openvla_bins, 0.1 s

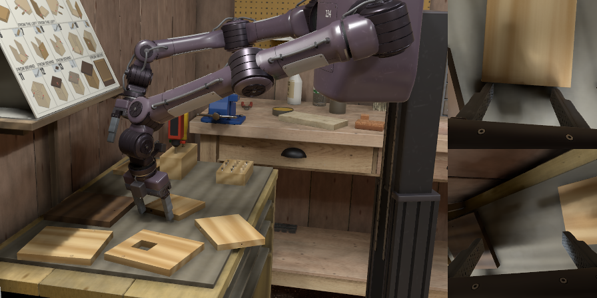R -304 -21 1836, -23 97 -8, 43 17 89, 110. L -177 162 1570, 16 84 51, 85 15 -51, 80. Base. Camera 595, 2 -97 -26

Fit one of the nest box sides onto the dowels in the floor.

136 129 147 144 122 120 255 128 128 128 128 128 128 185 128 128 128
